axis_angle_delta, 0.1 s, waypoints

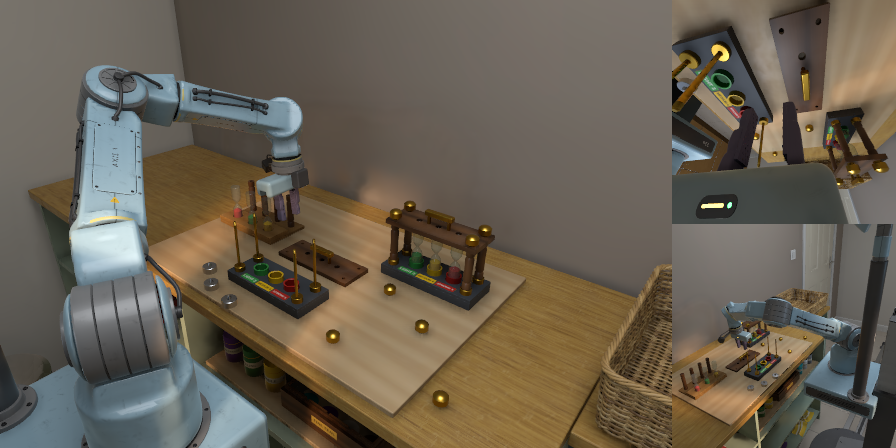R 554 210 147, 0 -11 -99, 100 0 0, 31. Base. Camera -135 -514 614, 67 59 -45, 65 -76 -1

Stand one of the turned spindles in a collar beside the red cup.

position: 6.8 6.9 0.1; rotation: 0.56 -0.04 -0.83 6.7
base: 0.0 0.0 0.0
